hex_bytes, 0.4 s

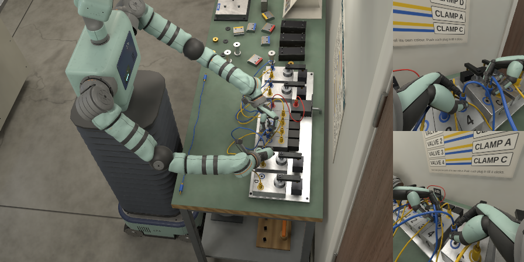R 65 1521 997, -3 71 71, 100 0 4, 2, tips 12 29 105, 13 51 106, 6 37 56. L 86 1524 1072, -20 71 -68, -96 0 28, 2, tips 13 -29 105, 13 -52 106, 6 -37 56. Base. Camera 1615, -11 80 59, 99 13 0

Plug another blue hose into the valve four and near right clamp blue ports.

7F98027FD800800800FFF80080080080080080080080080083F76A839800800800FFF8067E67F380481E7F18007F47F0800800800
